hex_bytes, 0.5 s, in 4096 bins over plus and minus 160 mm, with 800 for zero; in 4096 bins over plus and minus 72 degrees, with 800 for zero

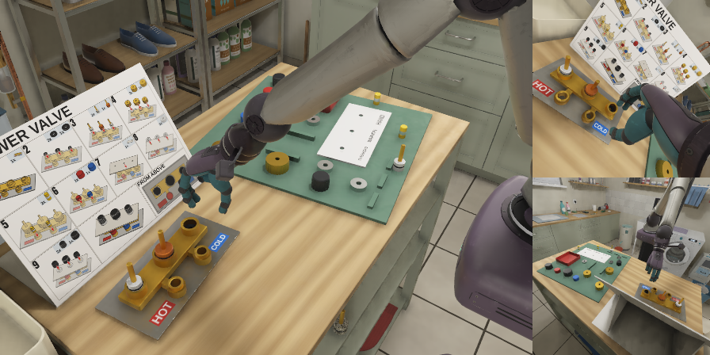R -110 596 637, 0 100 0, -93 0 37, 44, tips 15 17 125, 23 76 125, 6 76 125, -10 41 63, -22 39 58. Base. Camera 1577, 0 64 77, 100 0 0

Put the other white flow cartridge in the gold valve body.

35343981F7FD7FF82788C8008008008008008008008008008017F281C800800800800800800
